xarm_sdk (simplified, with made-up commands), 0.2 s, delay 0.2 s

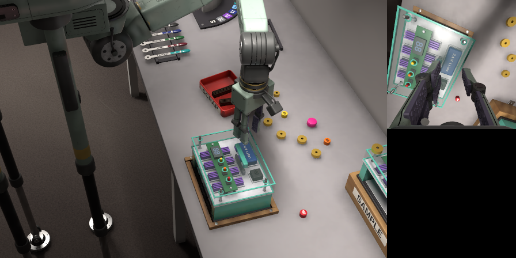R 498 -345 163, 0 0 -100, 93 36 0, 36. Base. Camera 110 -1181 1135, 20 66 -73, 96 -28 0
arm.set_servo_cartesian([497.6, -345.1, 162.9, 179.9, 0.2, 111.3])
arm.set_gripper_position(253)
base.move(0.0, 0.0, 0.0)

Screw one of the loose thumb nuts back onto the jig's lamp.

arm.set_servo_cartesian([560.7, -272.2, 154.8, 180.0, 0.3, 129.5])
